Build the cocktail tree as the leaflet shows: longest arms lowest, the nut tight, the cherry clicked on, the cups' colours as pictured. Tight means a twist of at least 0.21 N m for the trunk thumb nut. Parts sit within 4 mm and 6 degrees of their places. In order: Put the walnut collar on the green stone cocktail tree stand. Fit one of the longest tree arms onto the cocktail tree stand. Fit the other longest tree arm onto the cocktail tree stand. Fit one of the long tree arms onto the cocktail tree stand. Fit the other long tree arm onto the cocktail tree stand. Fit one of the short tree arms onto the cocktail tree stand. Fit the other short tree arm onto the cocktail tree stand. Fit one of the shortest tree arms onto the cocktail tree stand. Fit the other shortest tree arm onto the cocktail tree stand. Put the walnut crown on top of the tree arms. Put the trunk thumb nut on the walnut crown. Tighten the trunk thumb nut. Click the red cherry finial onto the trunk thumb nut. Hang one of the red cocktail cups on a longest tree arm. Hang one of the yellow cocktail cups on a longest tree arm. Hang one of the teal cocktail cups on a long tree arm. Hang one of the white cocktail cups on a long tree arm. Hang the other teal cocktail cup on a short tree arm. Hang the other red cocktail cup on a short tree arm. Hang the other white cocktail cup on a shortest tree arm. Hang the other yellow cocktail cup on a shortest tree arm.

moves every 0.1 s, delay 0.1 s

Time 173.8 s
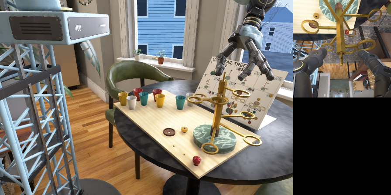C524 R581550422461585465557493418102t500437683i530625657m500562683r470625657e511429476

Rm500528495
Rt500486495
hold
hold
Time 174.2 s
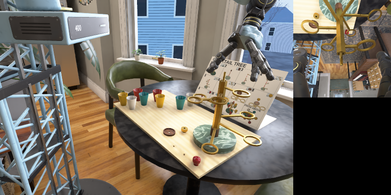C524 R581550422461585465557493418152t500409677i530625657m500589679r470625657e511429476

R496497499501496499500t500502499m500497499
R492493500502492498500t500506500m500494500
R486487502503487497500t500509500m500491500
R482483503504483496500t500510500m500490500e477486518
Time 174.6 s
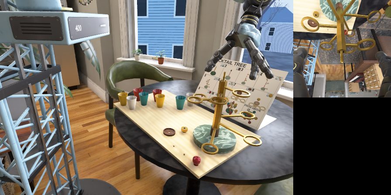C524 R578547422467587463566494425146t500414676i530625657m500584679r470625657e506422478

R479482503505480496500t500510500m500489500e473481517
R477484503505478496500t500508499m500490499
R477488502505477497500t500507499m500490499
R477492502505476497500t500506500m500490500
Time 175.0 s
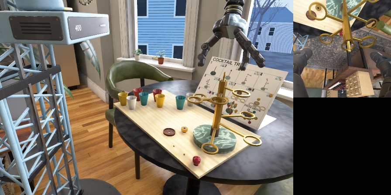C524 R569541424483591462586495449122t500424676i530625657m500570678r470625657e491405479

R478497502505476498500t500507500m500489500
R479501502505477499500t500507500m500489500
R479505502505477499500t500508500m500488500
R479508501505477499500t500509500m500488500
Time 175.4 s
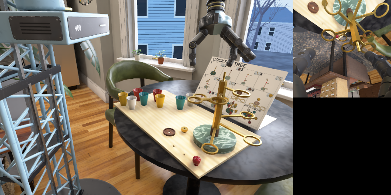C524 R562541425496594465598496478105t500431676i530625657m500559678r470625657e484393474

R479511501505477500500t500509500m500488498
R480514500505477501500t500509500m500488493
R481517500506476501500t500509500m500495498
R482519500506476501500t500509500m500496495
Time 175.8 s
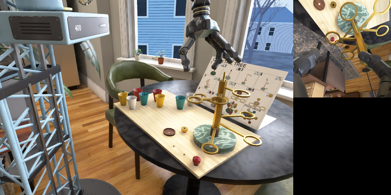C524 R554546426507596472599497514080t500440676i530625657m500543674r470625657e482383463

R482521500505477502500t500509500m500498497
R482522500505477503500t500509498m500498496
R483525501505477503500t500510492
R484527500505477503500t500502500i500499501m500496499r500499501
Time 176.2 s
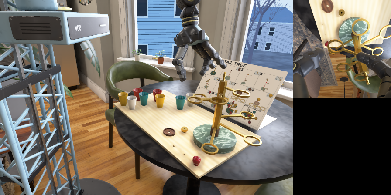C524 R547554427512598482588498548068t500450675i530625657m500541670r470625657e489379449

R484528499504477503500t500508501i500496504m500487497r500496503
R485530499504477503500t500502497i500501500m500501500r500499500
R486531500504477503500t500504498i500501500m500499500r500500499
R486533499504477504500t500506497i500497502m500496499r500496503
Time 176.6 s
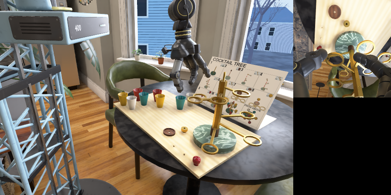C524 R541566428513599490566499575055t500457673i530624658m500535669r470622659e501383436

R486534499503476504500t500499497i500500499m500504500r500502499
R487536499503476504500t500499496
R487537499502477504500m500507501
R487538498502477504500i500502499
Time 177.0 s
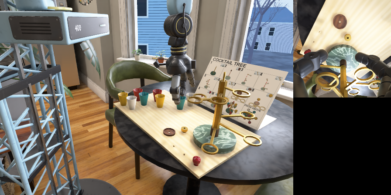C524 R536581429509600497536499593058t500458669i530623657m500539669r470625657e514394427

R487538499501477504500
R488538499501477503500
R489537500500478503500
R490534499500481503500
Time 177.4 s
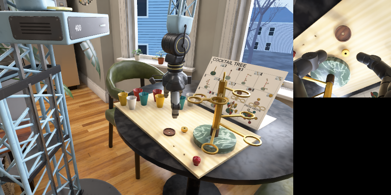C524 R530599429502600500497500600060t500457668i530625657m500540670r470625657e527413429

R492526499500486502500
R494517499500491501500e506521517
R497509499500495500500e502512514
hold
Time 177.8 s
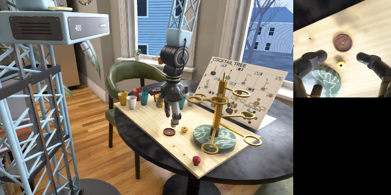C524 R528606429500600500482500598060t500457668i530625657m500540670r470625657e531421432

hold
hold
R499506499
R499512499
R498519499
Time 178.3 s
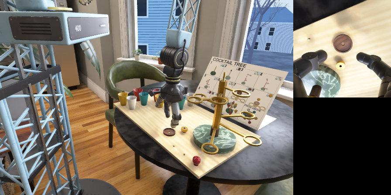C524 R528607429500600500482500598060t500457668i530625657m500540670r470625657e531422432

R498522500
R498523499
R499520499
R499515498
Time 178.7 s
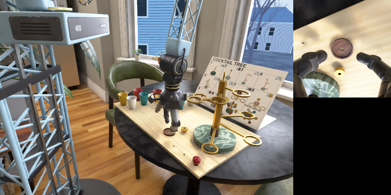C524 R527617430500600500482500598060t500457668i530625657m500540670r470625657e535433435

R499510498
R499505498
hold
hold
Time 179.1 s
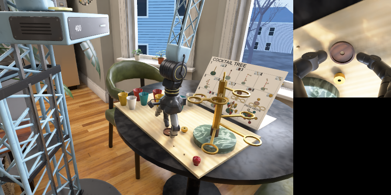C524 R528620430500600500482500598060t500457668i530625657m500540670r470625657e536436435

R499502499t500502497m500499497
R499503499t500505492m500495492
R499503498
R499503498m500495494
R499503498t500501497m500496497
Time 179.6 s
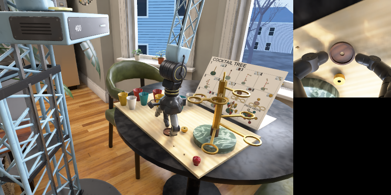C524 R528621430500600500482500598051t500462661i530625657m500535662r470625657e536437436

R499503499t500501498m500496498
Rt500501499m500496499
Rt500503500m500495500
Rt500504500m500495500
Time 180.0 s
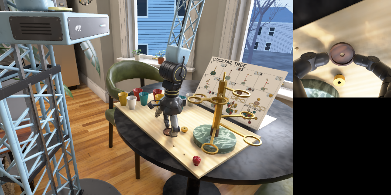C524 R527621430500600500482500598044t500463657i530625657m500531660r470625657e536437436

Rm500495500
Rt500503500m500495500
Rt500505500m500495500
Rt500505500m500495500
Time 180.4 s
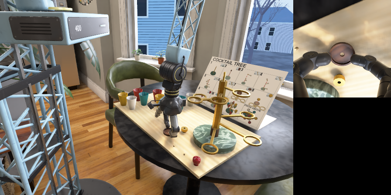C524 R528621430500600500482500598035t500467657i530625657m500525660r470625657e536437436

Rt500505500m500495500
R499502498t500504500m500495500
Rt500504500m500495500
Rt500504500m500495500
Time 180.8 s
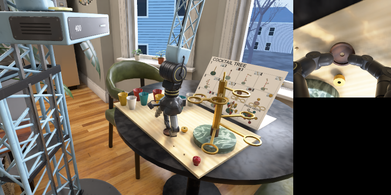C524 R528622430500600500482500598025t500472658i530625657m500520660r470625657e536437436

Rt500504500m500495500
Rt500505500m500495500
Rt500505500m500495500
Rt500505500m500495500
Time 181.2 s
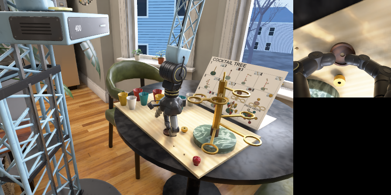C524 R528622430500600500482500598015t500476658i530625657m500514660r470625657e536437436

R499499499t500505500m500495500
R499497499t500505500m500495500
R499496498t500505500
R499496498t500505499
